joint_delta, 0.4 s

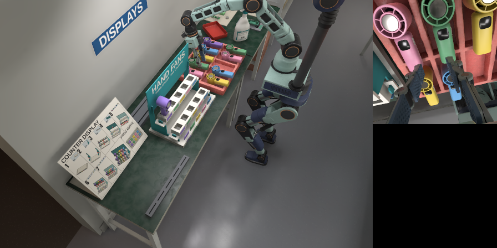R joints -22 40 -4 78 8 81 15, 488 187 122, -34 -1 -94, 1 -100 0, 45. Torso joints 291. Base. Camera -24 1387 1266, 27 -52 -81, -89 -45 0

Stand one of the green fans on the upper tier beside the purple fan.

R550617500317503630467500 B500500500
